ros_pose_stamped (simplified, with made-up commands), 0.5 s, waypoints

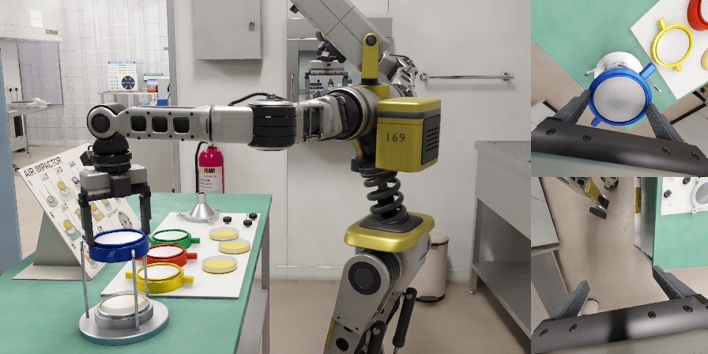R 330 -330 372, 0 0 -100, 79 61 0, 110. L 257 644 183, -1 -1 -100, -39 -92 1, 95. Base. Camera -503 1298 496, 54 -82 -21, -84 -55 -1
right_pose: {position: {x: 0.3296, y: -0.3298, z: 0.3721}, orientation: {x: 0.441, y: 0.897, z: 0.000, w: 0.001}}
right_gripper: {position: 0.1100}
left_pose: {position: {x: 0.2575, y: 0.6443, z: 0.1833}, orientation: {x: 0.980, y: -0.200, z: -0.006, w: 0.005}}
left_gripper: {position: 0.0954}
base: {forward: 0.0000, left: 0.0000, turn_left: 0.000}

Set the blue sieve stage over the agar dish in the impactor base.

right_pose: {position: {x: 0.3296, y: -0.3299, z: 0.3721}, orientation: {x: 0.441, y: 0.897, z: 0.000, w: 0.001}}
left_pose: {position: {x: 0.2563, y: 0.6450, z: 0.0952}, orientation: {x: 0.980, y: -0.199, z: -0.005, w: 0.004}}
left_gripper: {position: 0.0865}
base: {forward: 0.0002, left: 0.0000, turn_left: 0.000}
